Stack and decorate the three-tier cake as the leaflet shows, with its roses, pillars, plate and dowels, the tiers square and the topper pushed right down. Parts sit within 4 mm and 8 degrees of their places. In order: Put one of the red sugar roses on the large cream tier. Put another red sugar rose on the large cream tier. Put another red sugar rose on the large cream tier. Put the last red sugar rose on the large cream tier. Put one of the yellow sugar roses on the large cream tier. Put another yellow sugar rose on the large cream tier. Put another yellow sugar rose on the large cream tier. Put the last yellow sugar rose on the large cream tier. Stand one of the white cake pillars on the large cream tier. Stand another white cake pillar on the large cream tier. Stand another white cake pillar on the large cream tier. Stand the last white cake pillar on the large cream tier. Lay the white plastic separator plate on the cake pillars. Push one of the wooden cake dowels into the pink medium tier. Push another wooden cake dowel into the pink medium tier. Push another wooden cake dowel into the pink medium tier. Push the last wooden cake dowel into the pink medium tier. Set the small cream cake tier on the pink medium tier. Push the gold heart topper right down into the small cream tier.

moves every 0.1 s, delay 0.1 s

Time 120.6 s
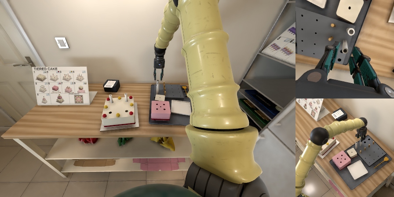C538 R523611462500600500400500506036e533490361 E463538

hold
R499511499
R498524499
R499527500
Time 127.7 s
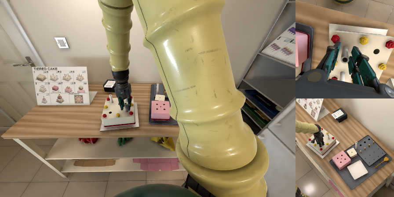C538 R467620384500600500400500506034e496468315 E463538

hold
hold
hold
hold
R500487500
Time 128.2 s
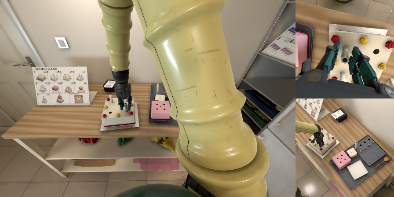C538 R467620384500600500400500506033e496468314 E463538

R500474500
R503467503
R508469508
R517474521
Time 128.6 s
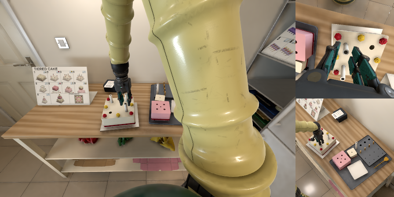C538 R469608386500600501400500506033e500464308 E463538

R526479532499500500503
R532486538
R534492541500500500500
R534496542
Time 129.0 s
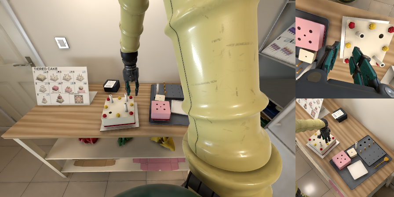C538 R480601399500600499400500506036e507463313 E463538

R535499541
R536501541
R535503541
R535505541
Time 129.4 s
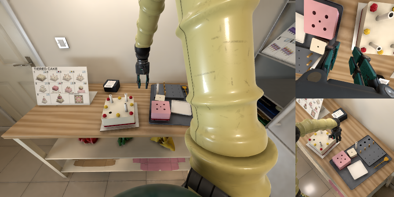C538 R496600417500600499400500506036e517466325 E463538

R534507541
R534508541
R534510540
R532512538
